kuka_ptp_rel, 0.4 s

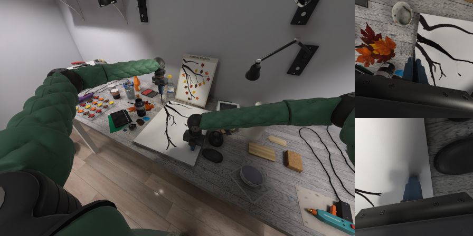R joints 90 17 -112 114 81 -70 102, 576 102 789, 0 0 -100, -6 -100 0, 0. L joints 88 53 -93 81 89 -86 19, 894 453 921, -1 1 -100, -15 -99 0, 7. Torso joints 637. Base. Head 21 41. Camera 144 33 1404, 70 27 -66, 35 -93 0

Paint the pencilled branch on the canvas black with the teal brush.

R: PTP_REL {A1 0.17, A2 0.13, A3 0.15, A4 0.08, A5 0.27, A6 -0.08, A7 -0.15}
R: GRIP(0.5)
L: PTP_REL {A1 1.26, A2 9.07, A3 -1.69, A4 12.02, A5 -0.19, A6 0.47, A7 -4.61}
L: GRIP(0.0)
SET_torso({t1 -3.2})
SET_base({forward 0.0, left 0.0, turn_left -0.04})
